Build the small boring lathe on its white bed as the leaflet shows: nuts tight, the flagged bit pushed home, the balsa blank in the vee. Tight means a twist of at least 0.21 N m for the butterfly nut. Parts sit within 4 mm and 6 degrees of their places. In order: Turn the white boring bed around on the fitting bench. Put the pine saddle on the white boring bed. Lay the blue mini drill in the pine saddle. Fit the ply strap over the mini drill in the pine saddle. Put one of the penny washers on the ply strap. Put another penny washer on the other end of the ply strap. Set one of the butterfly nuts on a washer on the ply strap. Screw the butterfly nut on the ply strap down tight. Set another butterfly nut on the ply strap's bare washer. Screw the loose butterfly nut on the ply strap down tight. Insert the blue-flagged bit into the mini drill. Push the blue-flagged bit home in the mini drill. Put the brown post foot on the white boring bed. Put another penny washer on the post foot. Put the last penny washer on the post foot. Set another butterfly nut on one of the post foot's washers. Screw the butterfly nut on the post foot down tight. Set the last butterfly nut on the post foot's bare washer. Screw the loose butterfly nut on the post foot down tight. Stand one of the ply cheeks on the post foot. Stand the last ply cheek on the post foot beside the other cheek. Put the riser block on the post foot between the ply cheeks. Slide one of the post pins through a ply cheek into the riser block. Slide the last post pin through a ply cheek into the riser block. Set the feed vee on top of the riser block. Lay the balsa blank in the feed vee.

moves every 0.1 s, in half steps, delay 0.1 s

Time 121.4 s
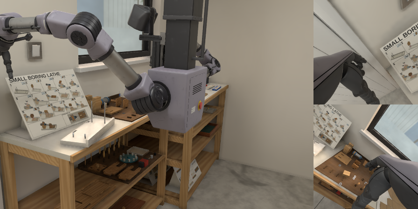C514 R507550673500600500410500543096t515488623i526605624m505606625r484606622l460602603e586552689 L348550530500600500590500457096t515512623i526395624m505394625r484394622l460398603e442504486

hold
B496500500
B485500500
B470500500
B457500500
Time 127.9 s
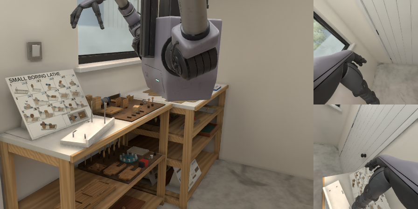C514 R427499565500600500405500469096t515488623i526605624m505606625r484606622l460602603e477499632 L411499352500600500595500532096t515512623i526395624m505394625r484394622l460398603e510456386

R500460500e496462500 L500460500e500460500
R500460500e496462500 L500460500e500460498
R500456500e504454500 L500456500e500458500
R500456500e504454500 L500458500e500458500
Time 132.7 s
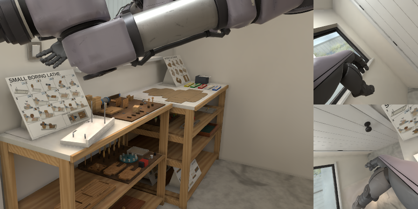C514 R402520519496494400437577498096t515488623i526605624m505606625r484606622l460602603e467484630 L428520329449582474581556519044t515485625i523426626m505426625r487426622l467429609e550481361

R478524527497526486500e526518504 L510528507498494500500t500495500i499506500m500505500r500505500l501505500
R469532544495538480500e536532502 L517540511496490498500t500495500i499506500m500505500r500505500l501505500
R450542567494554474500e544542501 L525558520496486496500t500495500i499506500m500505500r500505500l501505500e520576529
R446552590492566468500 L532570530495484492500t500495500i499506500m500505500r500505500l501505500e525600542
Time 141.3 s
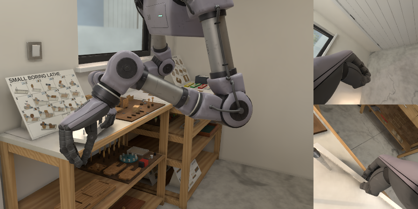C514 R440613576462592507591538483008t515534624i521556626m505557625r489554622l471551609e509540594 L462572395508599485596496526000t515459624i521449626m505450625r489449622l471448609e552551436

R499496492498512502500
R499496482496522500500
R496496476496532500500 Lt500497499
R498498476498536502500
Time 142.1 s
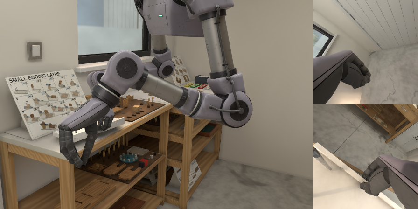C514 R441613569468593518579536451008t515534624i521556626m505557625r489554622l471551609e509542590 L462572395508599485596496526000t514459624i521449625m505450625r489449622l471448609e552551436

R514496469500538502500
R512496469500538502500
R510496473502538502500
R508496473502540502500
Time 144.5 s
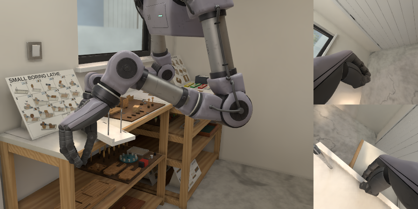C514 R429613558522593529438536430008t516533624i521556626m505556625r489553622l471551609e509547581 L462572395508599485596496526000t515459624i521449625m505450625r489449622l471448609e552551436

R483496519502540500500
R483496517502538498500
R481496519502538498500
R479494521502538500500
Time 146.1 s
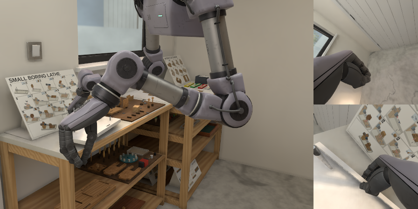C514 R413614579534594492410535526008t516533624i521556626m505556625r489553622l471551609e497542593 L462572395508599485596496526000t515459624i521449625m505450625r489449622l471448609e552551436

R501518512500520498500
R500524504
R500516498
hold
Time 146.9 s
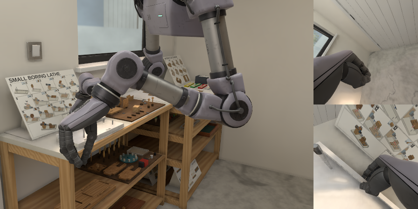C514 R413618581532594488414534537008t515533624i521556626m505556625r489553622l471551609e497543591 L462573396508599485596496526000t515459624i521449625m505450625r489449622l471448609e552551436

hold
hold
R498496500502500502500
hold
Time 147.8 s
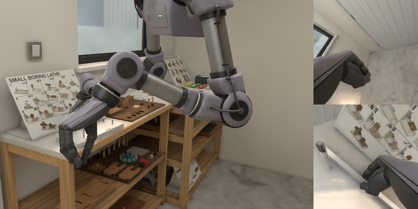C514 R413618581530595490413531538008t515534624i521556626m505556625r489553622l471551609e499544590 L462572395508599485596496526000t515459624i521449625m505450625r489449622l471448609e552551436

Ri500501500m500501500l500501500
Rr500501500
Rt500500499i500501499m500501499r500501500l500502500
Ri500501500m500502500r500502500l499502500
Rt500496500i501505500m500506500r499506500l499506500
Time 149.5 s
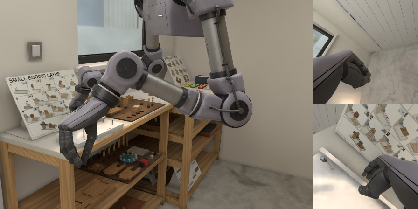C514 R413610581534593487414536537028t515525624i522568625m505569625r487569622l467570609e497540597 L462573396508599485596496526000t515459624i521449625m505450625r489449622l471448609e552551436

R500500498
hold
Rt500498501i500503501
Rt499490502i501512502m500507501r500495497l500498500
Rt499477502i502525502m500520502r502478482l503485494
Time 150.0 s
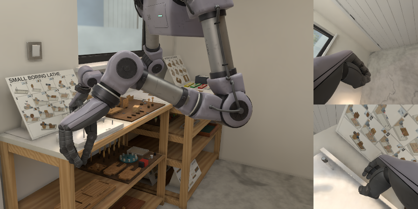C514 R414610580534593487415537537030t515524625i523570626m505569625r487568622l467570609e497540597 L462572395508599485596496526000t515459624i521449625m505450625r489449622l471448609e552551436

Rt500469499i503528500m500530501r502473465l506471479
Rt501473497i502524497m500530499r501479452l505472461
Rr500492466l502486461
Rt500493498i501506498l500497476
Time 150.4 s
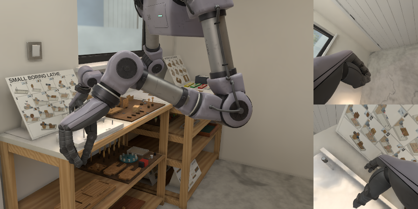C514 R414610580534593487415537537095t515492624i526602626m505602627r489539578l473538578e497540597 L462572395508599485596496526000t515459624i521449625m505450625r489449622l471448609e552551436

Rm500502499r500500495l500499491
Rr500501496l500499495
R500488500
R500470500
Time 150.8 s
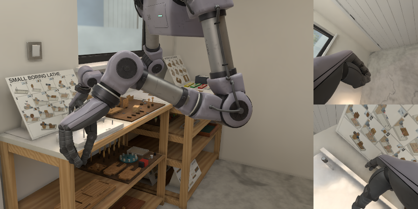C514 R414610580534593487415537537096t515488623i526605624m505606625r489540567l473537561e497540597 L462572395508599485596496526000t515459624i521449625m505450625r489449622l471448609e552551436

R500456502
R500452502
R500464500
R500484500
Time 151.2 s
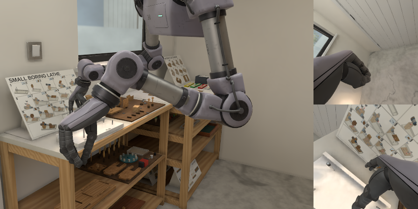C514 R413601581534593487414536537096t515488623i526605624m505606625r489540566l473537560e496535603 L462572395508599485596496526000t515459624i521449625m505450625r489449622l471448609e552551436

hold
R500500500
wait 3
B495498502
B487495505
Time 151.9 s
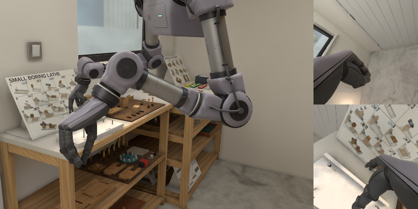C514 R414600580534593487415537537096t515488623i526605624m505606625r489540566l473537560e496534605 L462572395508599485596496526000t515459624i521449625m505450625r489449622l471448609e552551436

B477492509
B469489512
B461486515
B455483518
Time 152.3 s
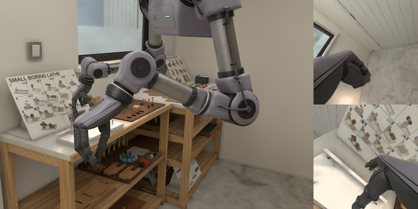C514 R418600583535593488414537535096t515488623i526605624m505606625r489540566l473537560e500534610 L471572399508599486596496529000t515459624i521449625m505450625r489449622l471448609e560551442

B448480521
B444478522
B438476524
B436476525
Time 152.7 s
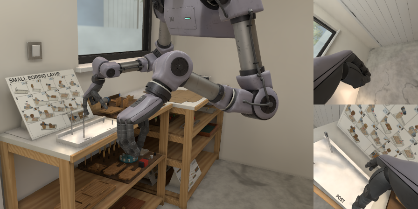C514 R431600592535593490412537530096t515488623i526605624m505606625r489540566l473537560e511534623 L494572411509599486594496534000t515459624i521449625m505450625r489449622l471448609e581551459

B434475527
B432474527
B434475526
B435475526
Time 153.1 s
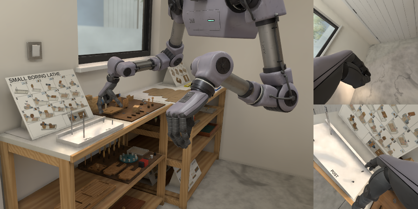C514 R447600604536593493410537523096t515488623i526605624m505606625r489540566l473537560e524534641 L524573429510599487591496541000t515459624i521449625m505450625r489449622l471448609e606551483

B438476525
B442478523
B447480521
B452482519
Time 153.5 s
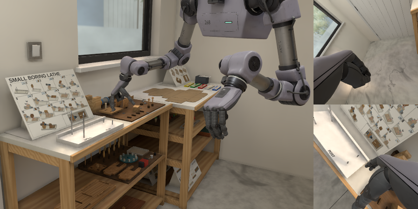C514 R461600617537593495408537516096t515488623i526605624m505606625r489540566l473537560e535534659 L550573448511599488588496548000t515459624i521449625m505450625r489449622l471448609e629551507

B459485517
B466487514
B475491510
B483494506
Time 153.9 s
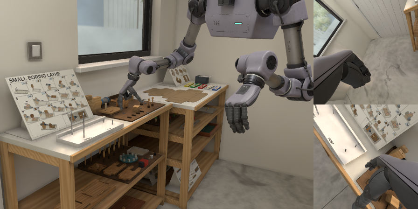C514 R470600626537593497408537512096t515488623i526605624m505606625r489540566l473537560e542534672 L568573462512599488585496552000t515459624i521449625m505450625r489449622l471448609e643551525

hold
hold
hold
hold
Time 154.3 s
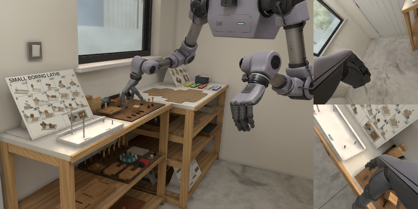C514 R472600628537593497408537511096t515488623i526605624m505606625r489540566l473537560e544534675 L572572465512599488585496553000t515459624i521449625m505450625r489449622l471448609e646551530

hold
hold
R481492513500502504500
R460484529503506508500
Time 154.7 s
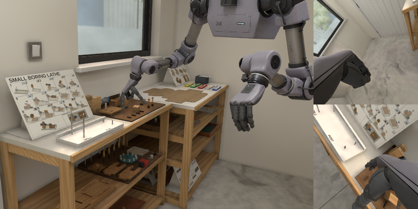C514 R472600628537593497408537511096t515488623i526605624m505606625r489540566l473537560e544534675 L571572465512599488585496553000t515459624i521449625m505450625r489449622l471448609e646551529

R437476544503510510500
R423474551503512512500
R414474560505514516500
R414478560505514516500
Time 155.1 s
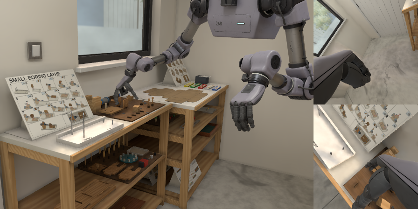C514 R460596637530595497406530517096t515488623i526605624m505606625r489540566l473537560e535526682 L571572465512599488585496553000t515459624i521449625m505450625r489449622l471448609e646551529

R412484560503514516500
R410488562503514516500
R412492562505514516500 Li500502499
R410496562505514518500
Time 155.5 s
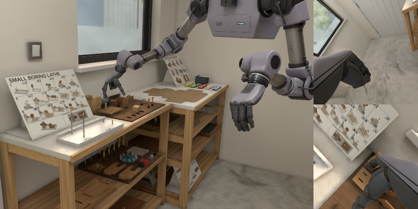C514 R441592649520598497406520527096t515488623i526605624m505606625r489540566l473537560e526520683 L571572465512599488585496553000t515459624i521449625m505450625r489449622l471448609e646551529

R412500560505512518500
R414506560505512516500
R417510555505514516500
R429512547505512514500
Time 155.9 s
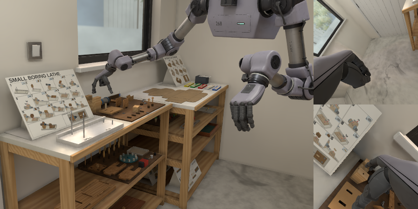C514 R421592663508600498407508537096t515488623i526605624m505606625r489540566l473537560e519524676 L571572465512599488585496553000t515459624i521448625m505450625r489449622l471448609e646551529

R448512533503508510500
R463510522503506508500
R481506513 Li500503499
hold
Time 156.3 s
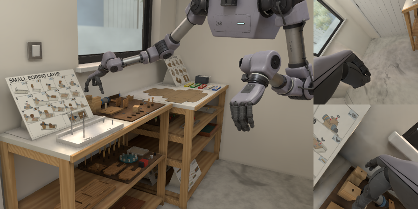C514 R409594671501600499410501543096t515488623i526605624m505606625r489540566l473537560e511527666 L571572465512599488585496553000t515459624i521448625m505450625r489449622l471448609e646551530

hold
R500502498
hold
R500504498
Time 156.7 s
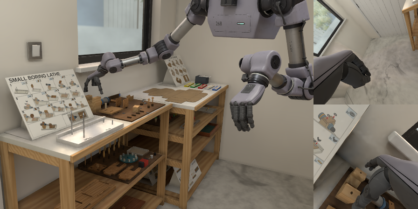C514 R408594671500600500410500543096t515488623i526605624m505606625r489540566l473537560e511528665 L571572465512599488585496553000t515459624i521448625m505450625r489449622l471448609e646551529

R495516490
R491532483
R491538483500500502500
R495534492
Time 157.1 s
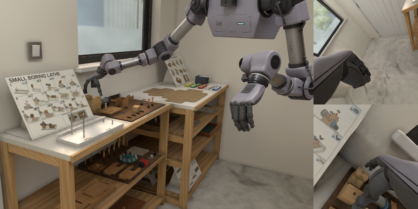C514 R407597670500600500410500543096t515488623i526605624m505606625r489540566l473537560e509530660 L571572465512599488585496553000t515459624i521448625m505450625r489449622l471448609e646551529

R500522498
hold
hold
hold
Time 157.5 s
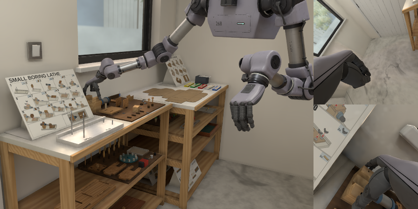C514 R407602668499600500410499543096t515488623i526605624m505606625r489540566l473537560e508531656 L571572465512599488585496553000t515459624i521448625m505450625r489449622l471448609e646551529

Rt500501500i499495501m500498500
Rt500504501i499492501m500495500
Rt500504501i499492501m500495500
Rt500507501i499495500m500495500
Rt500507501i500501500m500495500
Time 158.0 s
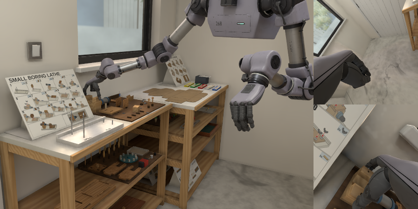C514 R407602668499600500410499543094t515491624i525598625m505601625r489540566l473537560e508531656 L571572465512599488585496553000t515459624i521448625m505450625r489449622l471448609e646551529

Rt500502500m500495500
Rm500495500
Rt500511502i499492501r500500499l500501499
Rt500525502i499487501m500490500r500500497l500500498
Rt501535501i499483502m500486500l500500497
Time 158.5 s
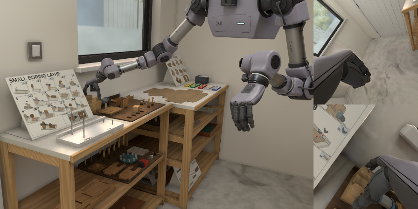C514 R407602668499600500410499543091t515493624i525599625m505598625r489540566l473537560e508531656 L571572465512599488585496553000t515459624i521448625m505450625r489449622l471448609e646551529

Rm500485500r500500497
Ri499483501m500484499r500500497l500500498
Rl500500498
Rt503532500r500500497l500500498
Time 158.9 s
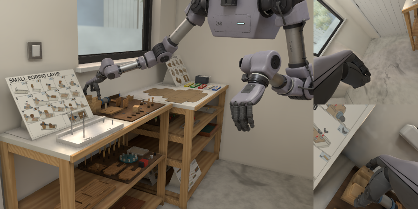C514 R407602668499600500410499543087t514496624i525598625m505598625r489540562l473537556e508531656 L571572465512599488585496553000t515459624i521448625m505450625r489449622l471448609e646551529

hold
Rr500501497l500501498
hold
hold
Rm500484500r500501498l500501498
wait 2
R498494500
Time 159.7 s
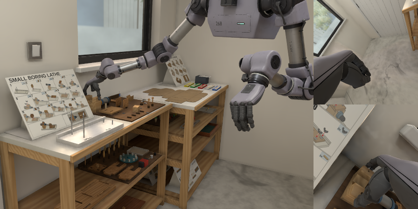C514 R407602668499600500410499543086t515496624i525598625m505598625r488542556l473539552e508531656 L571572465512599488585496553000t515459624i521448625m505450625r489449622l471448609e646551529

R498488500r500501500l500501499 Li500504499
R498480500
R504474498
R519462489 Li500503499
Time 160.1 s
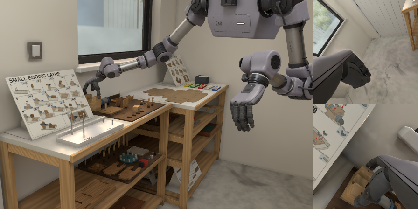C514 R407600668499600500410499544086t515497624i525598625m505598625r488543556l472540551e509531657 L571572465512599488585496553000t515459624i521449626m505450625r489449622l471448609e646551529

R539452477
R554444460
R559440444
R552440429
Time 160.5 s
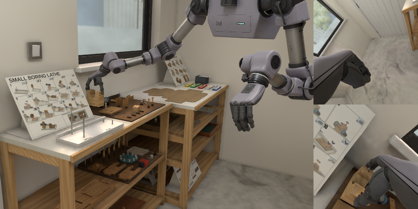C514 R414591664499600501410499544086t515497624i525598625m505598625r488543556l472540551e516528669 L571572465512599488585496553000t515459624i521449626m505450625r489449622l471448609e646551529

R539446417500502498500 Li500502499
R524456406
R514466399
R503476396
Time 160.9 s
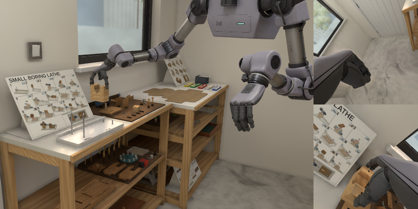C514 R422581650499600501410499544086t515497624i525598625m505598625r488543556l472540551e520528671 L571573465512599488585496553000t515459624i521449625m505450625r489449622l471448609e646551529

R495480392t503531500i498482501
R491484394
R491484394500502500500
R491484394
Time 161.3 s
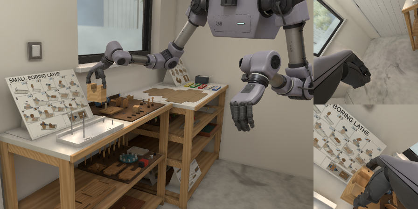C514 R422575625499600501410499544086t515496624i525597625m505598625r488543556l472540551e518541649 L571572465512599488585496553000t515459624i521448625m505450625r489449622l471448609e646551530

R491484394
R491484394
R493484394 Li500503499
R491484394500502500500
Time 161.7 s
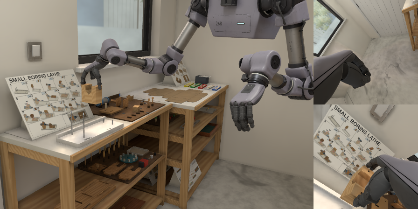C514 R420573606499600501411499545086t515496624i525597625m505598625r488543556l472540551e515545624 L571572465512599488585496553000t515459624i521448625m505450625r489449622l471448609e646551530

R491486398
R491484394
R493484396
R491484394
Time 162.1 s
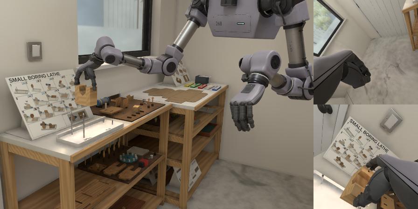C514 R418569581500600501411499546086t516496624i525597625m505598625r488543556l472540551e513541602 L571572465512599488585496553000t515459624i521449625m505450625r489449622l471448609e646551530

R491484396498502500500
R492486406
R495490422
R497504446
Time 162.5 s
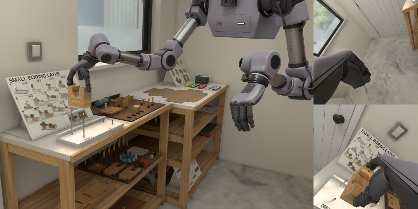C514 R417566560500600500412500547086t516496624i525597625m505598625r488543556l472540551e510533585 L571572465512599488585496553000t515459624i521449625m505450625r489449622l471448609e646551530

R498516470
R499514488
R500506498
hold
